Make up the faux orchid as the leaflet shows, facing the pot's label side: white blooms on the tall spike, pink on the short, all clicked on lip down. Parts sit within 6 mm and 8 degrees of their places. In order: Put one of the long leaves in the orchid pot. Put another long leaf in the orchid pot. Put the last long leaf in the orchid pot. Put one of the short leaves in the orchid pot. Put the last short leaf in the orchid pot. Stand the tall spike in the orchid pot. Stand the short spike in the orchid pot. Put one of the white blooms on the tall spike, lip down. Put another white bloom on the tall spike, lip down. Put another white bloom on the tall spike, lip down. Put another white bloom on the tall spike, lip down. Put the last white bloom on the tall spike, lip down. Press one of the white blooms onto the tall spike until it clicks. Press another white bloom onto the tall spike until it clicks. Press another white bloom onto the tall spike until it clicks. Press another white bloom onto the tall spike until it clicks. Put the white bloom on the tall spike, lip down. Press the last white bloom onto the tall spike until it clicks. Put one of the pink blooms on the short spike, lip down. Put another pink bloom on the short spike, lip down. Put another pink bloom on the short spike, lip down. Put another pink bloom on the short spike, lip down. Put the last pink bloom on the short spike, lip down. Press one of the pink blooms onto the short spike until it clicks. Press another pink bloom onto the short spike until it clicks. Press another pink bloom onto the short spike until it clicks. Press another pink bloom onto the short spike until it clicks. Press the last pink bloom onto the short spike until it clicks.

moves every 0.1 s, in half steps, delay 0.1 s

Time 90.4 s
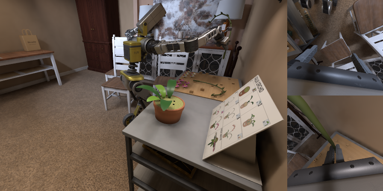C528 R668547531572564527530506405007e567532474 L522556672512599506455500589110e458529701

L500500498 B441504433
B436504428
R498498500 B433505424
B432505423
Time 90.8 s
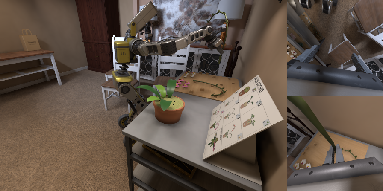C528 R631547485576564512510506401007e519533449 L517556653513599504474500596110e460529695

B432505424
B435504426
B439504431
B445504438
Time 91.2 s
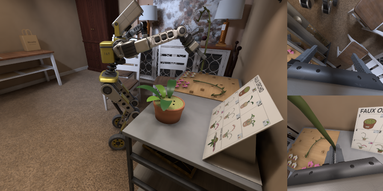C528 R580547444577564495488506401007e464533435 L506556634514599501496500600110e461529688

B453503446
B462502455
R504502501 L502500500 B471501466
R503502503 L502500502 B481500479
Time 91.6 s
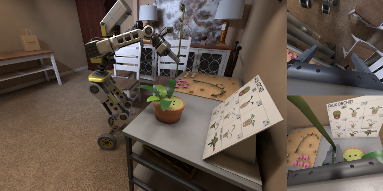C528 R542547424575564483473506404007e429533433 L497556623514599499511500599110e460529683

R503500503 B492500491
R505502503 L502502502
R506502501
hold
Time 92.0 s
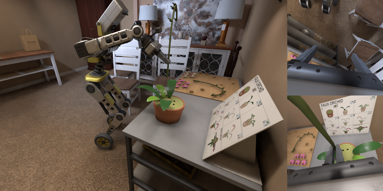C528 R536547422575564481470506405007e425532433 L496556622514599498514500599110e460529683

hold
hold
hold
R505514503
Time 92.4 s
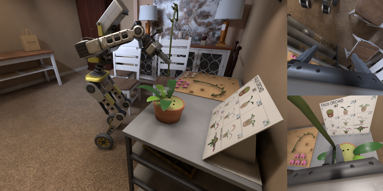C528 R536547422575564481470506405007e425532433 L496556622514599498514500599110e460529683

R509530506500498500500
R513540507
R511538505
R510530502
